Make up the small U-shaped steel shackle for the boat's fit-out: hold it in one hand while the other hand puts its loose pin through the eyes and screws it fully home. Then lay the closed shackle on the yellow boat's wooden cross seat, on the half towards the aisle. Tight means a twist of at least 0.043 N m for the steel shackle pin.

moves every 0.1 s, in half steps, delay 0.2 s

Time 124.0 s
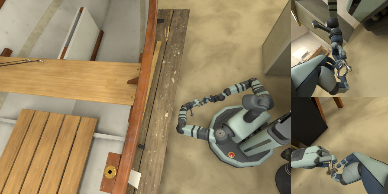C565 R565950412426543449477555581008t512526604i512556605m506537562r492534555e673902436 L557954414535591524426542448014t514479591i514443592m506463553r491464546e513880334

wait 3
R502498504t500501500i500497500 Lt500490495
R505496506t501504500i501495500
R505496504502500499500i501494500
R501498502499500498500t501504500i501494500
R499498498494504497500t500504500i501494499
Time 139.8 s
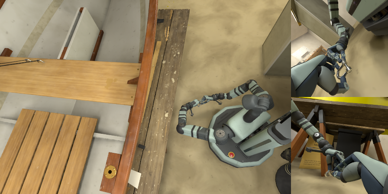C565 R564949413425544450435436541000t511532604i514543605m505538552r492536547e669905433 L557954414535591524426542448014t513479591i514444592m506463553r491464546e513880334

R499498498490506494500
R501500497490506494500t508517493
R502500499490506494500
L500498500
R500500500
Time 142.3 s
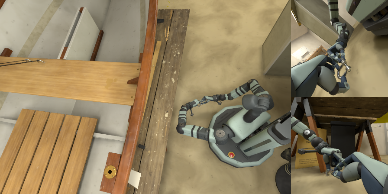C565 R564949413425543450434453558000t511532604i515543605m505538552r492536547e672905434 L557954414535591524426542448014t514480591i514444592m506463553r491464546e513880334

R500498500499500498500
hold
hold
Lt499489495
hold
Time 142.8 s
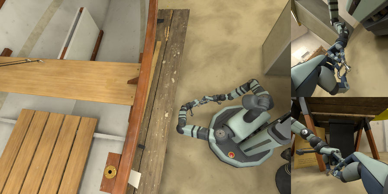C565 R564949413425544450434456560000t512532604i515544605m505538552r492536547e672904434 L557954414535591524426542448014t514480591i514444592m506463553r491464546e513880334

hold
R500500500504498503500t506510497i501491497
R502500499506496503500t499500500i500499500
R502500499509496504500t500499500i500501500
R500498500510494506500
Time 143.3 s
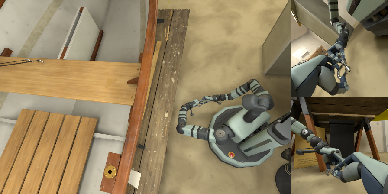C565 R564949413425544450434455559000t512532604i515544606m505538552r492536547e672904434 L557954414535591524426542448014t513479591i514443592m506463553r491464546e513880334

R500498500511494508500t502500499i500501499
R500498500510494506500t502499500i500501500
R501498502508494507500t501496500i499506500
R505494504507496505500t502494500i499508499m500499504r500499504
R511492508i498507499m500498506r500498506
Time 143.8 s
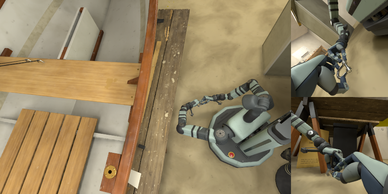C565 R565949413426544450433446551000t511530604i515546605m505538552r492536547e671905434 L557954414535591524426542448014t513479591i514443592m506463553r491464546e513880334

R515488510t501498500i498505500m500499507r500498507
R511492508t500501500i498505501m500500503
Rm500500502r500500503 Lt502492496i502510495
Ri499501500m500500502
Li502510496
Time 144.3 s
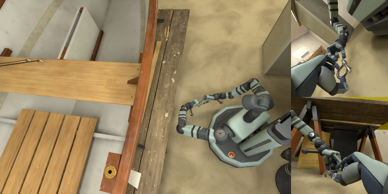C565 R567948415426544450434443548007t512525604i513553605m505536559r492533553e673903435 L557954414535591524426542448014t513479591i514443592m506463553r491464546e513880334

R503496501i499500501m500500502r500500501
R520486512m500500502e523492501
R543476525501500502500
R562470533i500498500m500501501
R575470535
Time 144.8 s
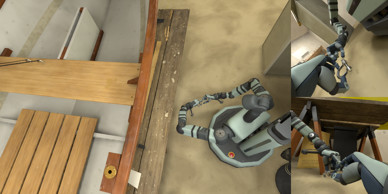C565 R569947416426544450434443549006t512526604i513554606m505536561r492534555e675902435 L557954414535591524426542448014t514479591i515444592m506463553r491464546e513880334

R582470536i500499499
R584472535
R586474534
R584476531
R577476530e559466483
